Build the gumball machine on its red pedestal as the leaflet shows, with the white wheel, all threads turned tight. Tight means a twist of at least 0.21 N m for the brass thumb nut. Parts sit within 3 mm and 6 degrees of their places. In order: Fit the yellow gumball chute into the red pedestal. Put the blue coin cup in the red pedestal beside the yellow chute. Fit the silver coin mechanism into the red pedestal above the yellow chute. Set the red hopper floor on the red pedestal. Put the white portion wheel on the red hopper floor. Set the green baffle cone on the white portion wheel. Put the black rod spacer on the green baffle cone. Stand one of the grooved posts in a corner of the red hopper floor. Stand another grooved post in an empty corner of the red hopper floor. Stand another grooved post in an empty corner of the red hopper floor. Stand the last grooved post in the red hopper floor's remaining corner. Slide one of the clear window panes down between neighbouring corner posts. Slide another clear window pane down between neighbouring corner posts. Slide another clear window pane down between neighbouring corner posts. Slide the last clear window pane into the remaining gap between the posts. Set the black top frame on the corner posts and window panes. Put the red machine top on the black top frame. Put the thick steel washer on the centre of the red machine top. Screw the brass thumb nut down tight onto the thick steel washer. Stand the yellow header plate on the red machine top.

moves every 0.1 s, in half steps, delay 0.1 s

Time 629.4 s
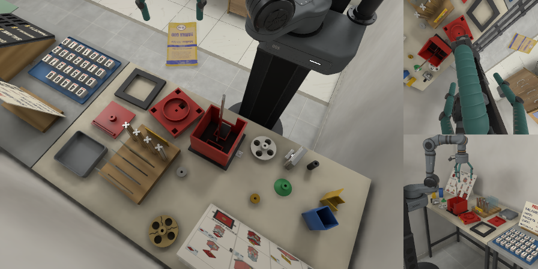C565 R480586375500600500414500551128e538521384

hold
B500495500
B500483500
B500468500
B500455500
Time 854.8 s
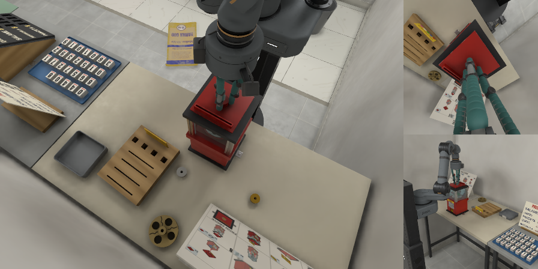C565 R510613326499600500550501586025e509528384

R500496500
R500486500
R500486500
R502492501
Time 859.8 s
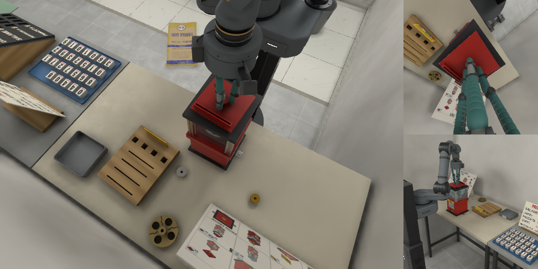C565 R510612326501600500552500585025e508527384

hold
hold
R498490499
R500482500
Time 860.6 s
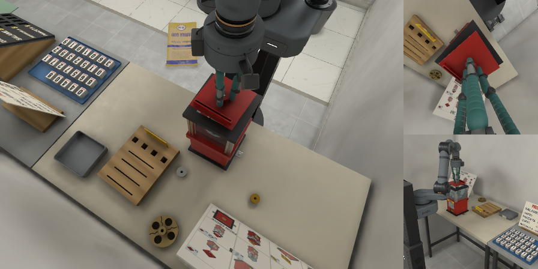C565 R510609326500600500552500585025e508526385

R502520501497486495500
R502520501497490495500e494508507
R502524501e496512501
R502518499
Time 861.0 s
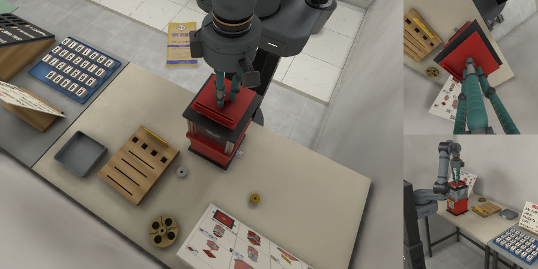C565 R510612326503600498546500589025e507528386

R502504499
R502504501500500500500
R500506500501500502500
R500510500
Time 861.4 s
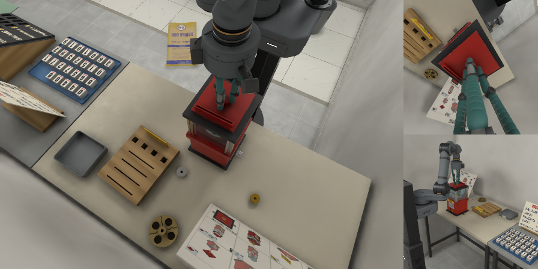C565 R510613326502600500546499589025e508528384

R500512500499500502500
hold
hold
hold
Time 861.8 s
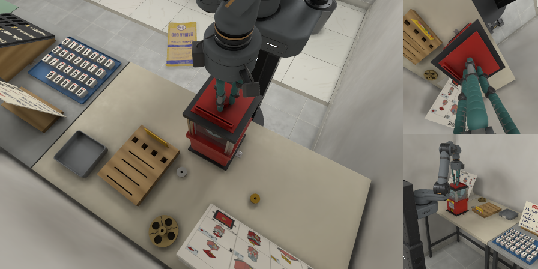C565 R510614326500600500546500589025e508528384

hold
R500502500500502500514
R500502500
R500502500502500499500
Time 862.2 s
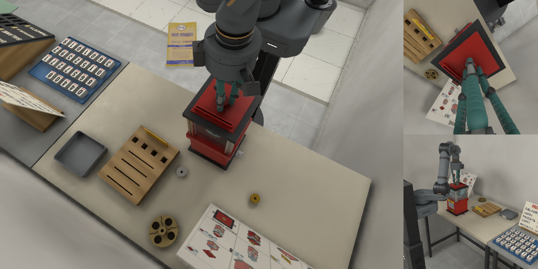C565 R510614326500600499546501589027e508528385

hold
hold
hold
hold
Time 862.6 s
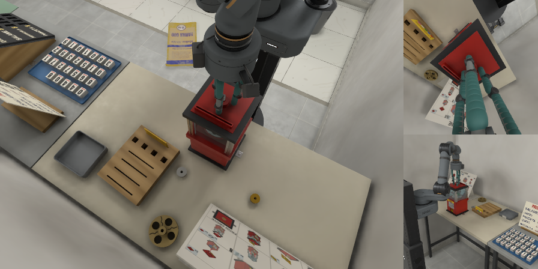C565 R510615326501600500546499589040e508528384

hold
hold
R500478500
R500456500500500500514
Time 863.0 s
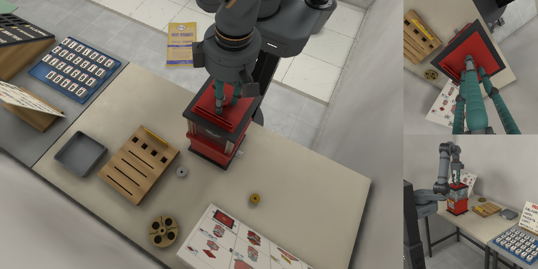C565 R510613326501600500546499589040e508528384

R500444500
R495442496500498500500
R473450478500488500500
R451464459500476500500
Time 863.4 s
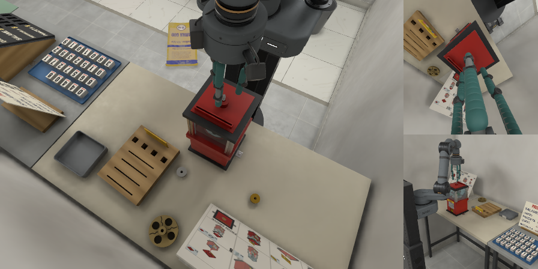C565 R508600324501600499543500590054e508527384

R435492444502472501500
R428520438502470501500
R430544439499468502500
R434560446498468501500
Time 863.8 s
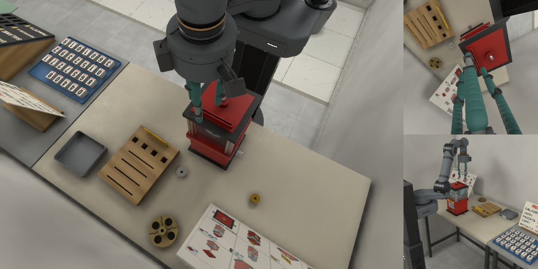C565 R493603312501600501521499598054e503533370

R443570453498468501500
R448580456498468501500
R457588463498468501500
R463592469498468501500
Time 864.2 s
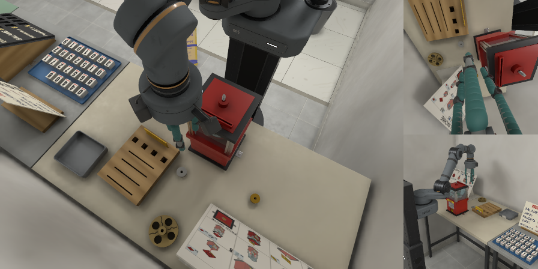C565 R482620303501600501497499600054e497542359

R468594474498468501500e477550471
R474598480498470499500e476558474
R482602484498470499500
R489604488498468501500
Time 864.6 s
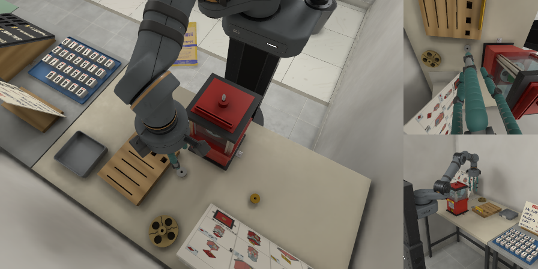C565 R476641298501600501474499596054e492553352

R495604496498468501500
R501602502498468501500
R508596509498470499500
R514584510498474499500
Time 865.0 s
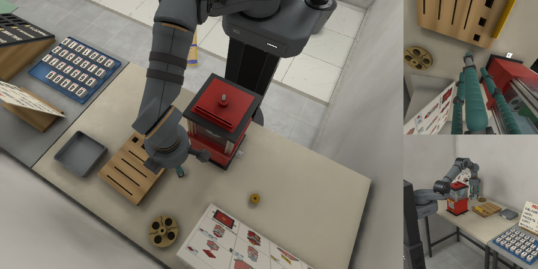C565 R476666299500600501449500586054e491564349

R510564509498484499500
R505542504498492499500
R501522502
hold
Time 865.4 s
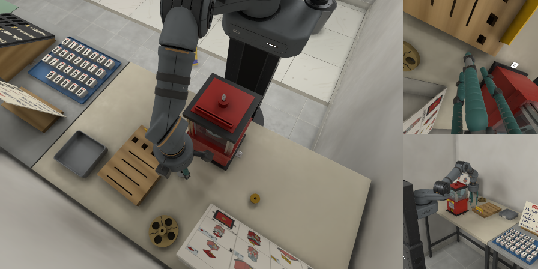C565 R477674299500600500445500583054e491569348

hold
hold
hold
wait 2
R499520498
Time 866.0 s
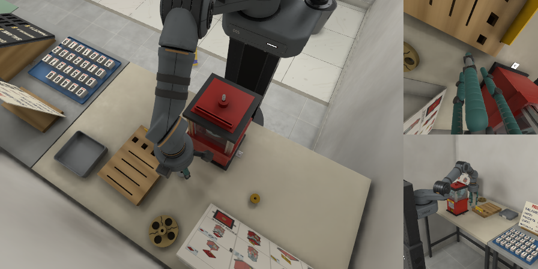C565 R477674299500600500445500583054e491569348

R497540495
R497544495501500502500
R499536498
R500520500
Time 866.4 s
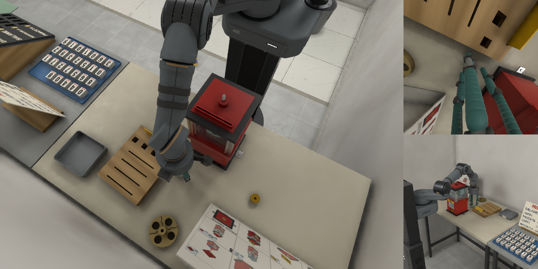C565 R477682299499600501445499583054e491575345

hold
hold
R500500500500500500460
R500500500500500500460
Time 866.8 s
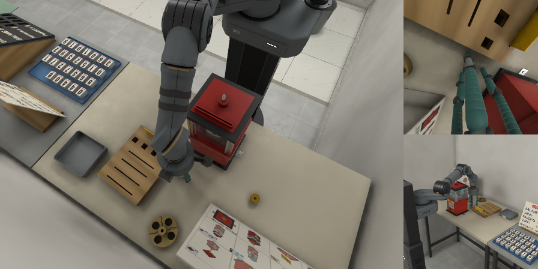C565 R477683299499600500445499583053e491575345

R500500500500500500460
R500500500500500500460
R500500500500500500460
hold
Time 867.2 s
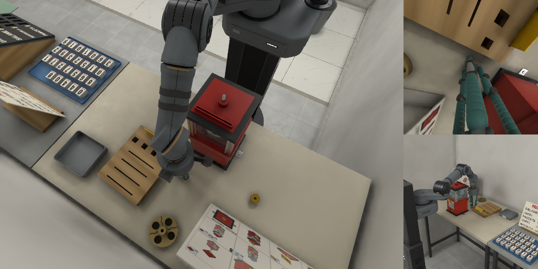C565 R477683299499600500445500583034e491575345

hold
hold
hold
hold
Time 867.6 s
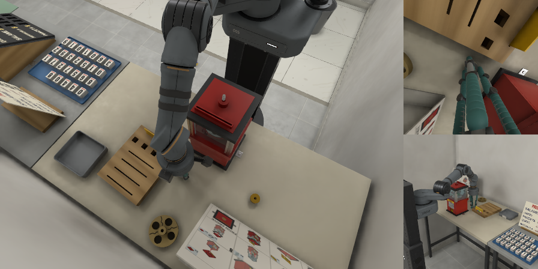C565 R477683299499600500445499583033e491575345

R498478499500498500500
R495452496500496500500
R493426490500490500500e500464508
R494410484500484500500e502460507
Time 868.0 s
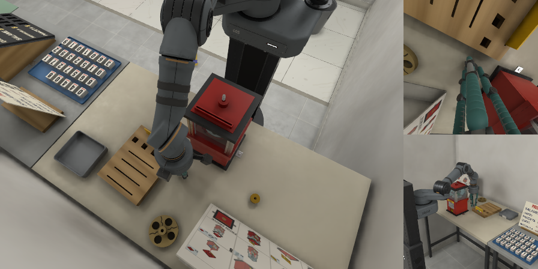C565 R476673298499600500441500581033e491569347

R501402482501482498500
R509400484501482498500
R518398488502482501500
R524398494502480501500
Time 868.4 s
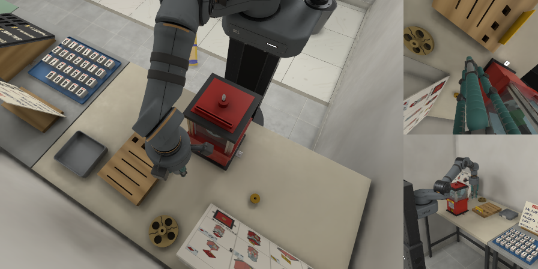C565 R478651294500600499430500572033e493558349

R532400499502480501500
R537404502500482500500
R541406508500480500500
R546408515502480501500
